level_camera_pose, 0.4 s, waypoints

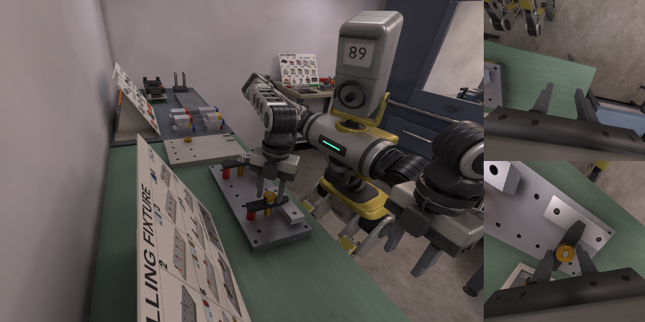R 95 382 490, 0 100 0, 93 0 -37, 42. L 302 330 270, 0 100 0, 39 0 -92, 42. Base. Camera 449, 3 50 87, 100 -6 0
R524595373500600500593500463042 L575582318500600500539500408042 B500500500

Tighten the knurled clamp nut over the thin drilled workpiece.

R524596373500600500584500555042
